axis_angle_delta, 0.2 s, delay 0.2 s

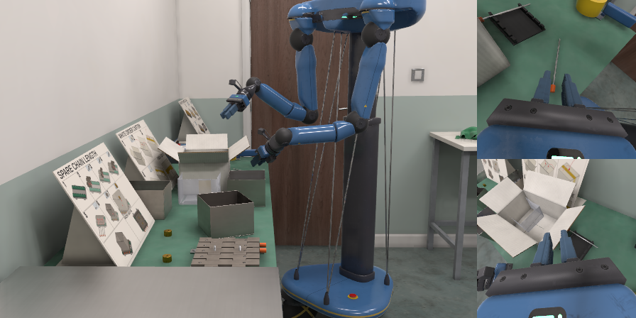R 483 -286 267, 82 8 -57, 10 -99 0, 19. L 416 -150 60, 0 -80 -60, -100 0 0, 25. Base. Camera 1809 1542 512, -60 -78 -19, -79 61 -1

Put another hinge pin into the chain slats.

right position: 0.0 0.0 0.0
left position: -0.1 0.0 -3.3; rotation: -0.25 -0.04 -0.97 0.7
base: 0.0 0.0 0.0
